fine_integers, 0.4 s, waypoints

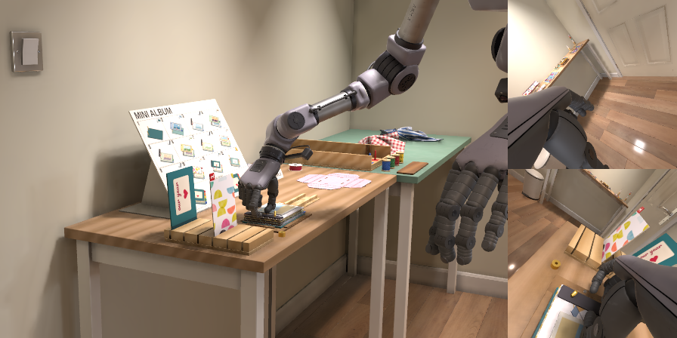R 361 -451 25, -1 -1 -100, 92 40 -1, 15, tips 15 25 108, 23 67 110, 5 44 73, -11 40 65, -27 38 58. L 593 425 239, 0 0 -100, -100 0 0, 96, tips 15 12 123, 26 -105 124, 5 -106 125, -16 -106 122, -40 -102 103. Base. Camera 1124 891 439, -47 -86 -19, -88 48 1
36096,-45066,2545,-17232,-26266,241,1499,1510,2542,10803,2273,6719,10978,500,4364,7303,-1131,3980,6467,-2709,3768,5810,59267,42487,23912,-22214,22215,0,9600,1504,1199,12308,2592,-10544,12443,500,-10620,12530,-1612,-10634,12168,-3972,-10202,10318,0,0,0

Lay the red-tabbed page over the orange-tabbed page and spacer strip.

35264,-45650,7101,-17232,-26266,242,1557,1516,2532,10804,2299,6736,10975,500,4379,7365,-1152,3991,6539,-2733,3752,5842,59266,42489,23914,-22214,22214,0,9600,1500,1196,12309,2592,-10541,12444,500,-10617,12530,-1612,-10634,12168,-3972,-10201,10319,-3,-26,1
